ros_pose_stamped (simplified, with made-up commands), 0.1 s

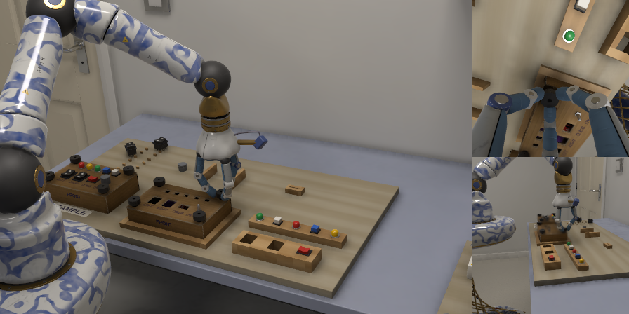R 450 -167 86, 0 0 -100, -99 17 0, 19, tips 0 -18 146, 15 8 146, -16 8 147. Base. Camera -592 -832 766, 77 46 -44, 48 -87 -7
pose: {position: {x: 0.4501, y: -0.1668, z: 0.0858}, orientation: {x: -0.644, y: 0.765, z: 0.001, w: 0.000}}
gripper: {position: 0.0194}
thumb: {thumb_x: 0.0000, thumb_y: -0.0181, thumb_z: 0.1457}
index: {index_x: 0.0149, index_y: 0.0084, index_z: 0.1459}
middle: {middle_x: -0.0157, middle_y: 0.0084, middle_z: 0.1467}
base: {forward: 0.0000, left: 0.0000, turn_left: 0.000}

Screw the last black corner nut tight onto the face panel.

pose: {position: {x: 0.4501, y: -0.1669, z: 0.0856}, orientation: {x: -0.632, y: 0.775, z: 0.001, w: 0.000}}
gripper: {position: 0.0052}
thumb: {thumb_x: 0.0000, thumb_y: -0.0151, thumb_z: 0.1452}
index: {index_x: 0.0110, index_y: 0.0069, index_z: 0.1444}
middle: {middle_x: -0.0122, middle_y: 0.0059, middle_z: 0.1457}
